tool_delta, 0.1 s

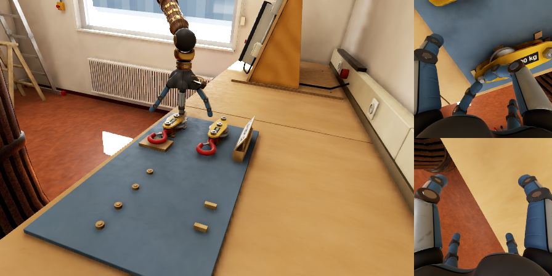R -423 163 -3, 1 100 -1, 2 -1 -100, 195, tips 0 -110 179, 109 0 179, 0 109 179, -109 0 179. L -71 403 979, 0 100 0, 2 0 -100, 14, tips 0 17 162, 116 0 176, -1 -16 163, -125 0 173. Base. Camera 1416, 4 47 88, 100 -8 0

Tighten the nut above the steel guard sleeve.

R500500500i500500500m500500500 L500500500500500500486t500497497i499500500m500506496r498500499 B500500500
